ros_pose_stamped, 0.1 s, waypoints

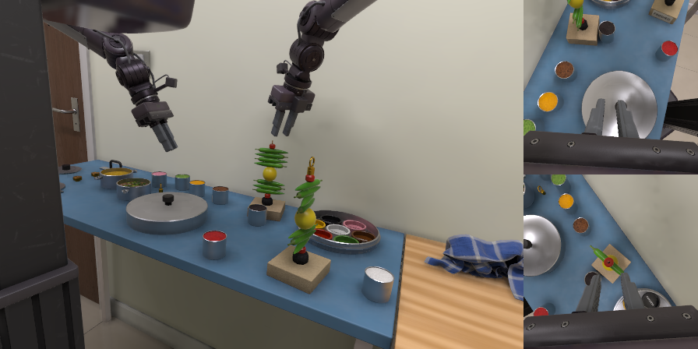R 496 -58 1076, 13 33 -93, 93 -36 0, 29. L 306 173 1015, 20 -46 -86, -92 -39 -1, 17. Base. Camera -233 -510 1188, 79 55 -27, 59 -81 7
right_pose: {position: {x: 0.4961, y: -0.0576, z: 1.0757}, orientation: {x: -0.810, y: -0.558, z: -0.150, w: 0.101}}
right_gripper: {position: 0.0289}
left_pose: {position: {x: 0.3057, y: 0.1730, z: 1.0154}, orientation: {x: 0.805, y: -0.532, z: 0.220, w: 0.143}}
left_gripper: {position: 0.0168}
base: {forward: 0.0000, left: 0.0000, turn_left: 0.000}

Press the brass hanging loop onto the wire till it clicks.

right_pose: {position: {x: 0.4836, y: -0.0937, z: 1.0929}, orientation: {x: -0.836, y: -0.509, z: -0.177, w: 0.106}}
left_pose: {position: {x: 0.2971, y: 0.1952, z: 1.0014}, orientation: {x: 0.773, y: -0.593, z: 0.181, w: 0.136}}
base: {forward: -0.0003, left: -0.0001, turn_left: 0.000}
